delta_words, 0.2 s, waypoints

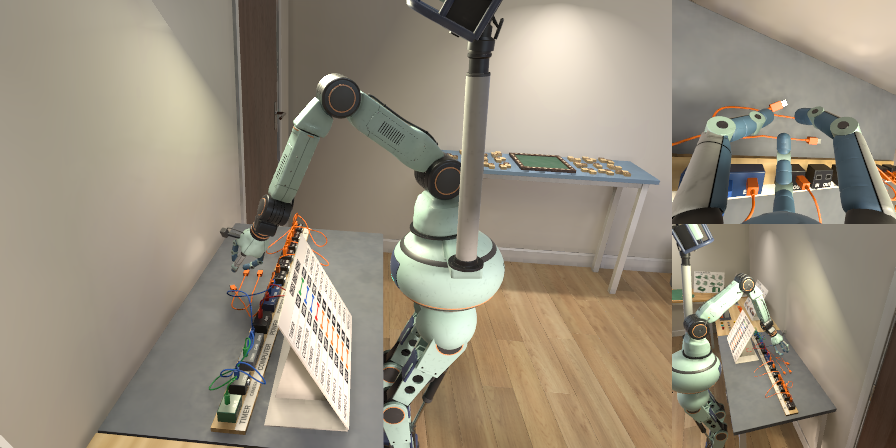R -264 738 1324, -46 84 29, 34 -13 93, 28, tips 0 -22 147, 20 11 147, -19 11 147. Base. Camera 843, 2 41 91, 100 -4 0

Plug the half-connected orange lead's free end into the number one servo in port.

R left 26 down 25 away 3 tipaway 8 cw 14 tipleft 1 close 1t500499500i499500500m500500500 B500500500
